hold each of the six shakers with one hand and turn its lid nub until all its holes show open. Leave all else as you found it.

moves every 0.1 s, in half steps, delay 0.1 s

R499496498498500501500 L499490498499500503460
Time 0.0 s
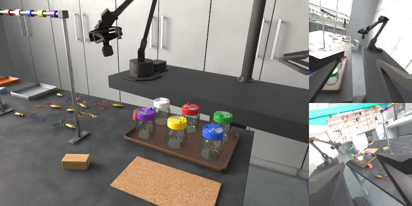C523 R456528491544507410411518458066 L586529400418508557558501582066

R497496495499500503500 L493494499494500506460
R495498487501498502500 L481496499486500508460
R496504471505496504500 L464502501468500512472
R499510451507490510500 L443508503447502519500
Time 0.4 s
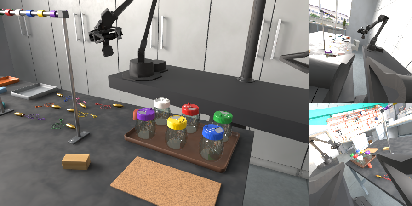C523 R456528490545508411411518457066 L584530400418510557558507581000

R504518427512484514500 L421514508421506526500
R514524402517480518500 L400518512398512534500
R523530381518476522500 L385520518381522536500
R536532368519474524500 L375520521372530536500
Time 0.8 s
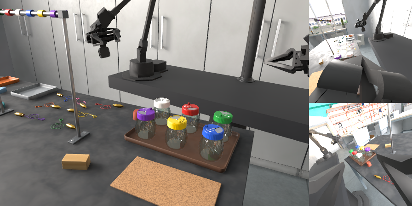C523 R458532477552520417414515450066 L571534402419525553557553562000

R550534360518470525500 L373518525370538537500
R562536356519470526500 L373516525369544535500
R576542353517468527500 L371518526371552534500
R587546352516468530500 L367522527374558531500
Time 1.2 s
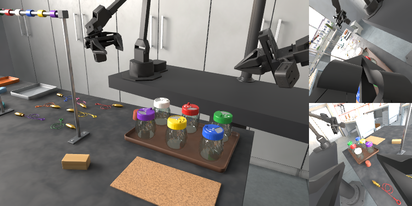C523 R466539456560536429422510439066 L553538406424547545551586497000

R598550357514468531500 L366526528376566527500
R609550360513468529500 L368530529379574524500
R620552368511468530500 L370530528384580521500
R630556374511468528500 L372532527390584515500
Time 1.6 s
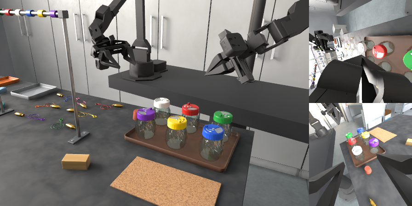C523 R482548435564552444432505427066 L533545410433566535527565429000

R631554389508470528500 L384530525402582511500
R626546408506474524500 L401526523418574507500
R604534431503480519500 L423518516438560506500
R578520454501484515500 L443508512456544503500
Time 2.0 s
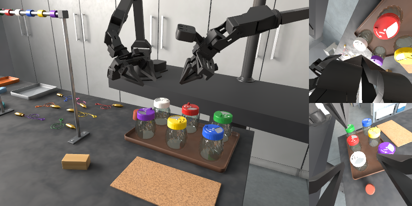C523 R501557421564563456443501418066 L517552413444579526488524404000

R549508469 L464498508472528503500
R526498481 L478488505
hold
hold
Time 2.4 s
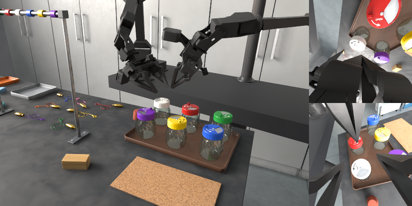C523 R507559419563566460446500416066 L513554414448582523477513403000

R502492492
R504504498500500500500 L493482504
R507520505502498499500 L493486504
R509540509 L491492505498502505500
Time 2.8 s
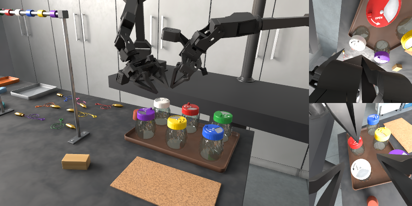C523 R507560419563567460446500416066 L513554414448582523477513404000

R510554510 L489500508498504505500
R509558509502500499500 L487506509499504507500
R507556505 L485512510499506507500
R506544503 L485512510498506508500
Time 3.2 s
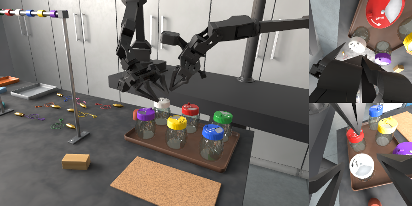C523 R508569420564567461447501415066 L512557414447582524475512404000

R505530502500500500492 L486514512
R504516500 L486510512498504508500
R504506500499500498486 L486506512499504507500
L487500509499504507500
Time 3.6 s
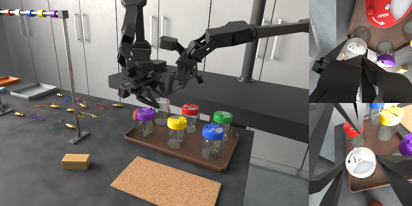C523 R508573420563567461447501415051 L510560416446581524472510404000

L489498508
hold
L489484506499502507500
R503500501500500500490 L489478506
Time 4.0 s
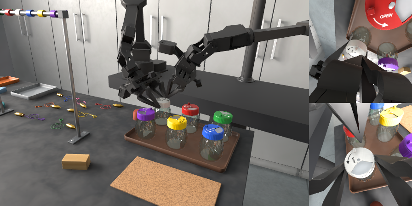C523 R508573420564567461447501415051 L510563416447581524472510405000

hold
hold
L496494509503500505500
L499510512504498503500
L502520512504498503500
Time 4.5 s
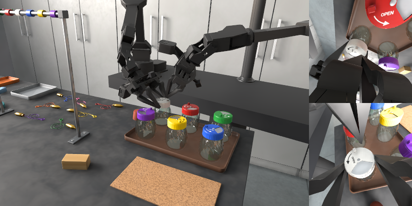C523 R508573420564567461447501415051 L509563416446580524471509405000

L505516513507492501500
L506484524526464498500
R502500499 L507454535549430490500
L507452544568406480500
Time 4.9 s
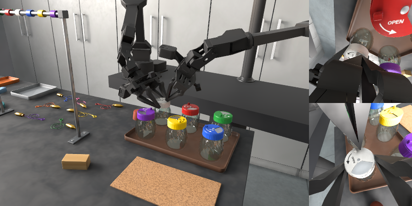C523 R508573420564567461447502415051 L510566417444580524483517403000

R504500500 L503460548577396475500
R506500499 L495476541578394472500
R507500501500498500500 L488490529574396470500
L479492520573398470500
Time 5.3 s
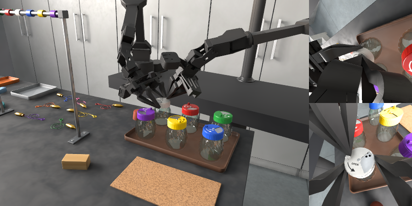C523 R508573420564567461447502415051 L511566423445580524544552427000

R509500500 L474492516571400471500
L472488508566408474500
L473486501557422479500
L478486498536448487500
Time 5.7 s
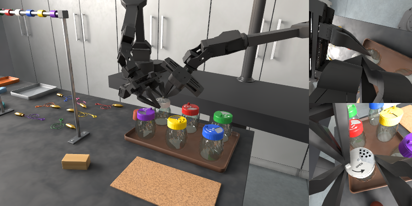C523 R508573420564567461447502415051 L508567424445580524580559486000

L485486497520472494500
hold
hold
R508500502500498500500 L488440499500498509500
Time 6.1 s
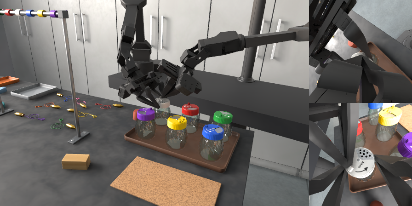C523 R508573420563567461446502416051 L507567424446580525584554506000

R504498503500500500515 L490402498499500514500
R502498504 L498390496497504515500
R499496503 L506390494494508514500
R499484498497500499500 L510384493485524519500
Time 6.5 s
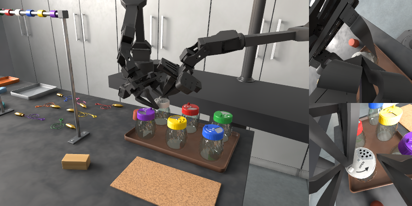C523 R508573420564567461446502416066 L507565424446581524584554505000

R500472496496500500500 L513394491474540523500
R500452491491500500500 L512404489458564531500
R501430484489500501500 L509412486445582538500
R502404483 L508420477436596541500
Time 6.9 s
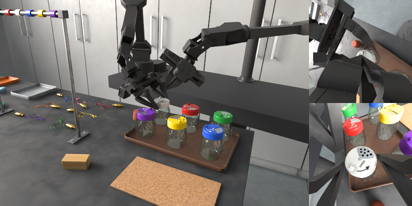C523 R508574421563567462446503416066 L509559423446580525577559475000

R502388478 L507426462430602544500
R507406474491500505500 L511430444429604545500
R510436463498500508500 L513430427429604545500
R515454447501502511500 L515430408429602545500
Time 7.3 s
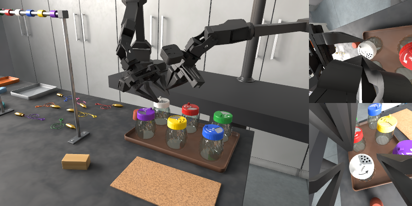C523 R508566419562568462445504416066 L511558417446580526533548419000

R519464429502502512500 L515434397429602545500
R522480414505504513500 L515454388429604542500
R524486401505504513500 L514474386430604539500
R526488396505504513500 L513476391430604539500
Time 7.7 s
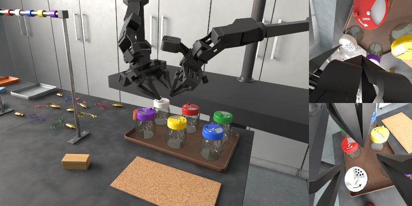C523 R510562409557573463443503418066 L513558402447580526470511405000

R525490398505502513500 L510478400433604540500
R522492409505502513500 L507480415437598538500
R519494424505502513500 L502484431444588534500
R515494442504502512500 L499486451456568528500
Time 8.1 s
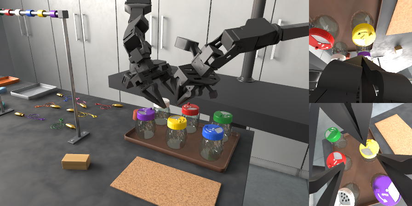C523 R513562394551579465440503420066 L516558387447580527425470441000

R510492459502502508500 L497488465470546520500
R508490473 L496486480482526514500
R505486484
hold
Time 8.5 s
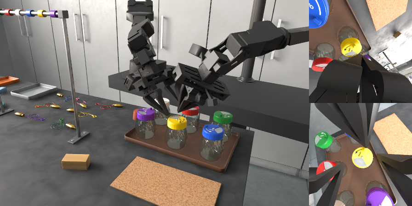C523 R514564388547582467439503421066 L516559382447580528416455469000

hold
R510494485494500501500 L492480498
R517508480494502501500
R520526478 L489484497498502505500
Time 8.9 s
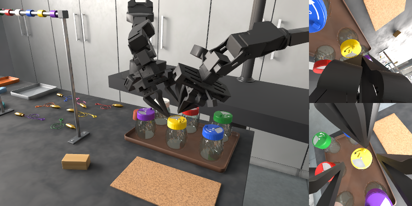C523 R515565388546582467439503421066 L516559381447580528416455470000

R521534480495502503500 L489488497
R515532485 L489494497497504506500
R511522492496500502492 L492496498
R508508494 L490494498497504506500
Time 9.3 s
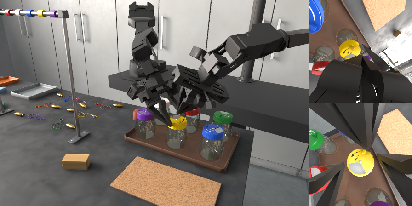C523 R517572386545583466438501421061 L515561381447580528416454472000

R505500497497500499486 L490494498
L490496498498502505500
L490490498
hold
